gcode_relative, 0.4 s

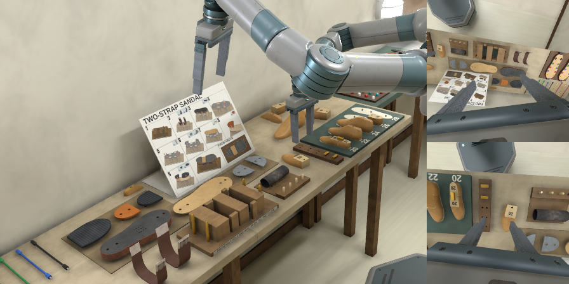R 532 -13 84, -1 -1 -100, 38 92 -1, 69. L 624 502 489, 20 0 -98, 0 100 0, 128. Base. Camera -22 1701 1001, 42 -78 -46, -89 -44 -8

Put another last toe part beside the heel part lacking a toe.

T1 G91 G1 X12.4 Y23.9 Z-23.5 A0.0 B0.4 C-0.6 S69.0
T2 G91 G1 X-0.1 Y-0.3 Z0.2
